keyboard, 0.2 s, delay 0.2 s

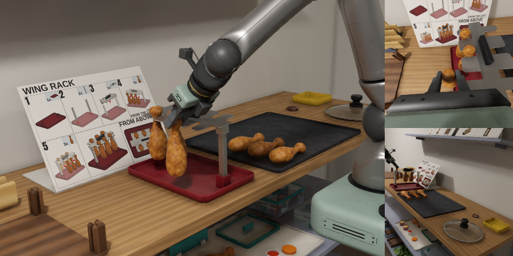R -49 313 1113, -49 73 48, 69 0 72, 33. Camera 514, -1 29 96, 100 3 0

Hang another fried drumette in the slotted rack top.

> d9 f2 w9 x10
